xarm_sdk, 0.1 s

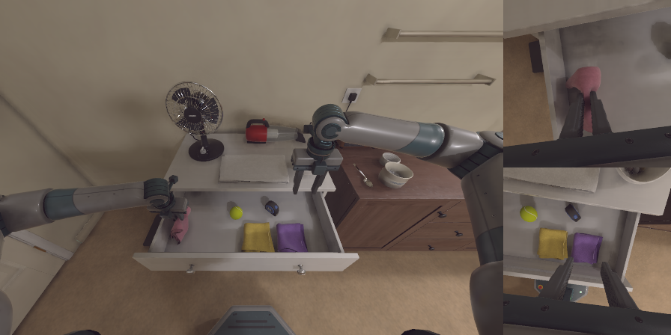R 502 -185 327, 0 0 -100, 0 -100 0, 54. L 516 319 116, 21 8 -97, 1 -100 -8, 13. Base. Head 0 44. Camera 138 0 789, 72 0 -70, 0 -100 0
right.set_servo_cartesian([501.6, -184.5, 326.6, -179.9, -0.1, -0.3])
right.set_gripper_position(357)
left.set_servo_cartesian([516.4, 319.0, 115.6, -175.4, -12.0, -0.4])
left.set_gripper_position(84)
base.move(0.0, 0.0, 0.0)
head.move(-0.1, 44.0)

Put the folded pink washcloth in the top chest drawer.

right.set_servo_cartesian([501.3, -184.4, 326.8, -179.9, -0.1, -0.3])
left.set_servo_cartesian([516.4, 300.2, 95.6, -177.7, -12.0, -0.4])
left.set_gripper_position(60)
base.move(0.0, 0.1, 0.0)
